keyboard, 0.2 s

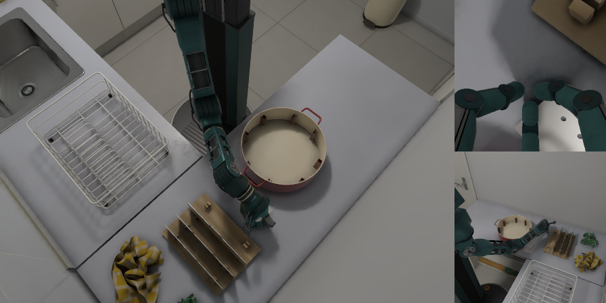R 112 1097 206, 33 90 -29, -68 44 60, 14, tips 0 -16 153, 12 7 152, -13 7 152. Base. Camera 1115, -1 92 39, 100 1 0

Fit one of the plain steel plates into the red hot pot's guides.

> a12 f1 w3 z11 index 2 0 0 middle -1 1 0
